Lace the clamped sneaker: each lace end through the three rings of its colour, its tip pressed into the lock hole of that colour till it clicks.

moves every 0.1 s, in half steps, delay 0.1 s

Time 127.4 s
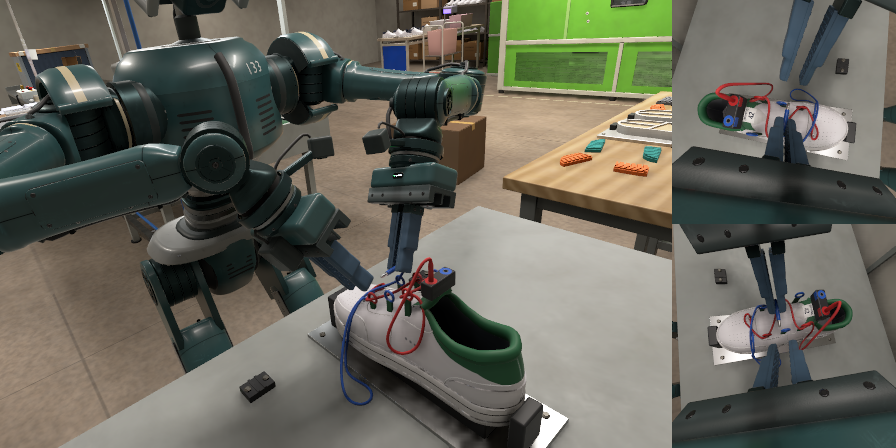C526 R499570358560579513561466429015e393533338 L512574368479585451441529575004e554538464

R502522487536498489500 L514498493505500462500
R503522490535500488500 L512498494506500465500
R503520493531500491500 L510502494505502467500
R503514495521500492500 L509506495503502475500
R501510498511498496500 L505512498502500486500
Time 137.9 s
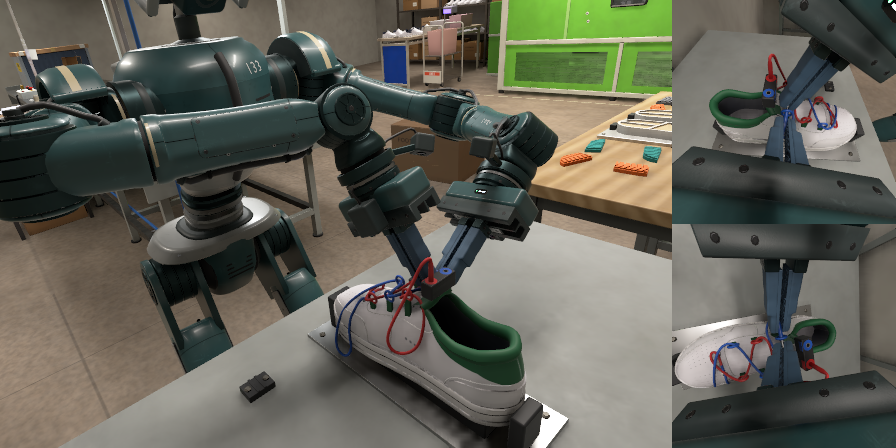C526 R519572361540588476561454435002e427522346 L525577365439559447443514581004e552551469

hold
hold
R496498498497500501500 L502496501
R493496497496500503500 L505492504
R488492492493500505500e496480500 L509482509
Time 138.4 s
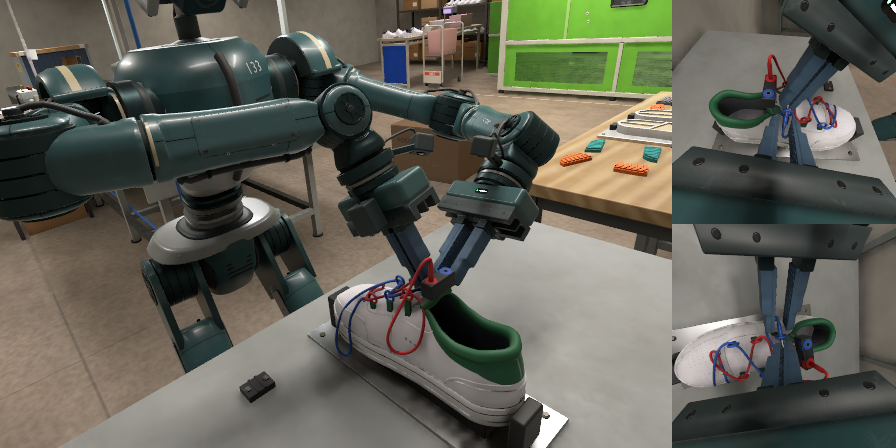C526 R519572361540588475561454436002e427522346 L525576365439559447443514581015e552551469

R481484489489498508500 L516470512
R478474485489498508500 L522458519499500502500
R477464482494498504500 L526450524
R483452485503496493500 L529442527500498504500
R489442486512496479500 L533436529500498504500
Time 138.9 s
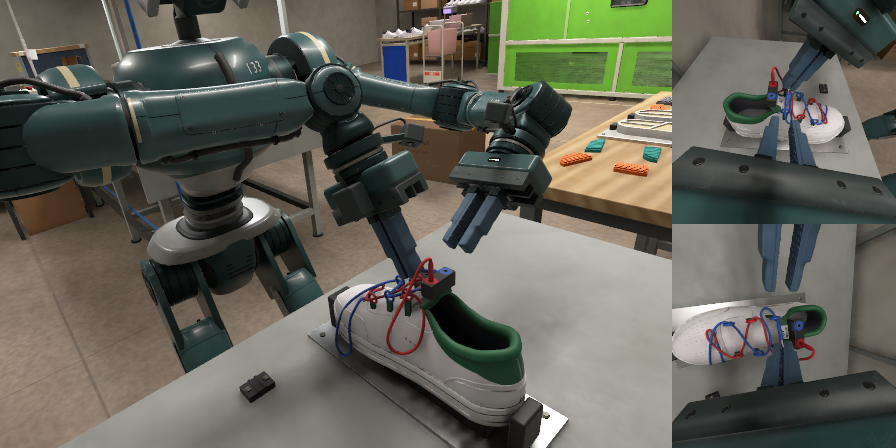C526 R514565357536588470564453440002e425517345 L530566370438558447443514581015e554547472

R497442492517496473500 L532436531500498504500
R507440499521496470500 L534434530500500504500
R519442511522494468500 L531434528500500504500
R529444523523494467500 L529432527500498504500
R536446531523496467500 L521430521500498504500
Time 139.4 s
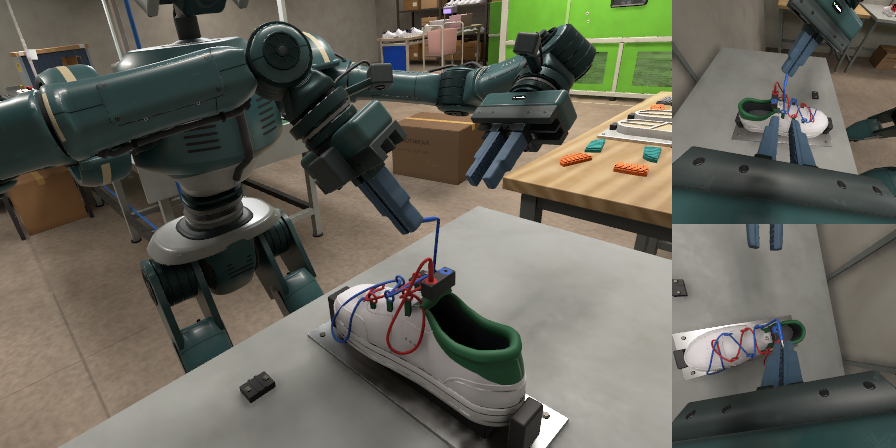C526 R515550357559579486554448434002e413517341 L539549377437555446441511580015e557541477

R538444532522496468500 L514428513499500506500
R538444532520494467500 L505424504499500506500e502464492
R538444532520494467500 L499422502500498504500
R537444533522496468500 L496422500500498504500
R537444533523496467500 L496426498
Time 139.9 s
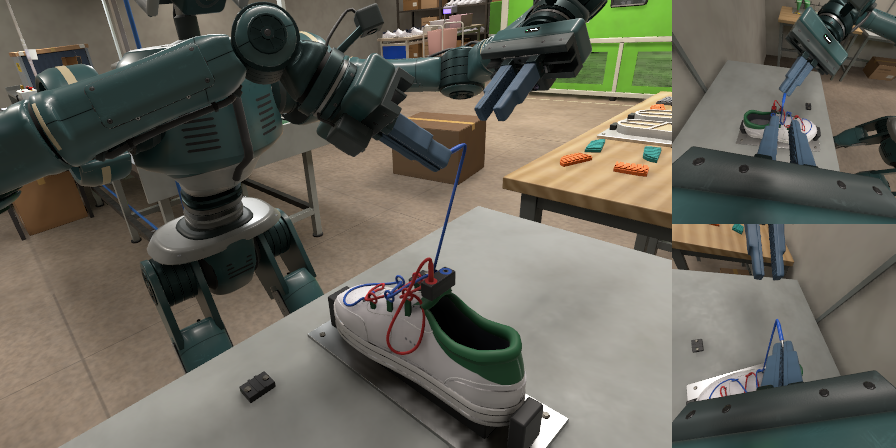C526 R525535366580560503542447426002e412521341 L541529380435552445439509579015e558532476

R534448530519496469500 L493442497500500504503
R530456525517496473500 L488466492
R522466519513496482500 L485490489
R513480511508498488500 L484510483
R505492504 L485518486
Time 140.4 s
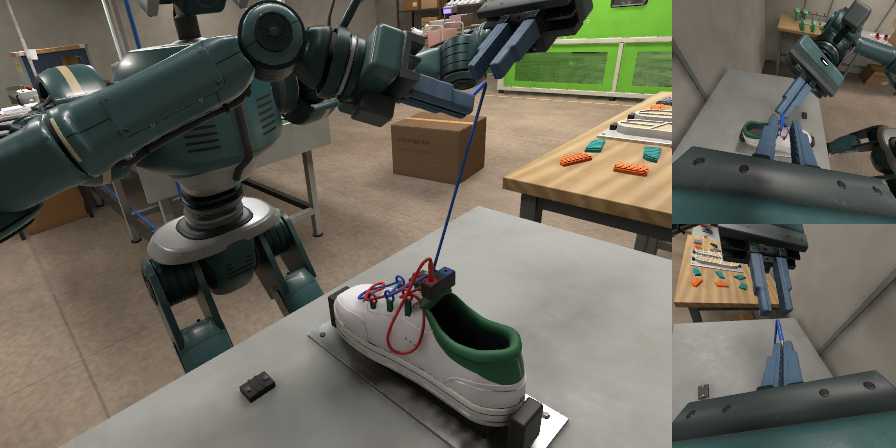C526 R533523372591539514533451419002e415526341 L539518378434550445439507579018e557526472

L487518489
L492510494
L497504496
hold
hold
hold
